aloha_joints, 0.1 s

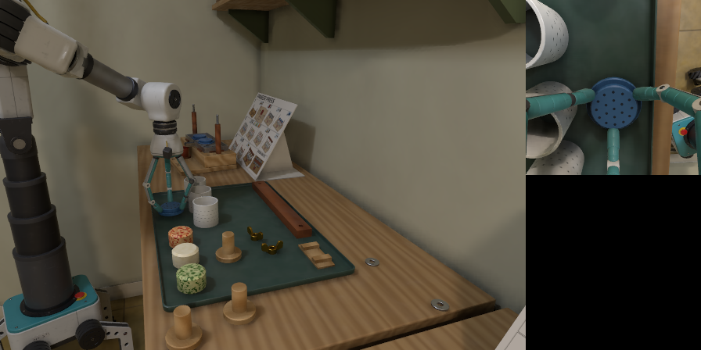R joints 66 105 -95 131 75 -65 -98, 286 -517 29, 0 0 -100, -61 80 0, 52, tips 0 -31 199, 29 16 199, -28 16 199. Torso joints 429. Base. Camera -89 -1382 426, 60 74 -32, 78 -63 1
[1.149, 1.827, -1.653, 2.287, 1.307, -1.131, -1.706, 0.30, 0.000, -0.031, 0.199, 0.029, 0.016, 0.199, -0.028, 0.016, 0.199, 0.429, 0.000, 0.000, 0.000]

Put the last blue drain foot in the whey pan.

[1.188, 1.874, -1.543, 2.336, 1.404, -1.244, -1.730, 0.21, 0.000, -0.020, 0.196, 0.015, 0.009, 0.196, -0.014, 0.008, 0.196, 0.429, 0.000, 0.000, 0.000]
